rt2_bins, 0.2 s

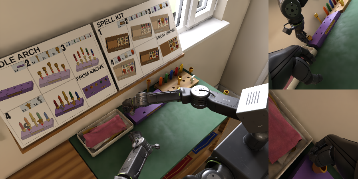R 671 92 49, 4 -2 -100, 98 17 4, 0, tips 14 41 101, 19 47 106, 5 42 103, -8 35 51, -18 33 46. L 468 187 69, 15 -8 -99, -88 45 -17, 38, tips 13 -14 105, 18 -64 105, 3 -64 105, -10 -65 102, -23 -67 92. Base. Camera 19 597 1091, 53 -45 -72, -65 -76 0

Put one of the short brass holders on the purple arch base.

0 128 129 136 128 128 128 221 128 126 128 128 130 128 128 130 128 128 127 131 128 128 129 128 128 128 128 128 128 136 128 128 128 128 128 128 128 128 128 128 128 128 128 128 128 128 128 128
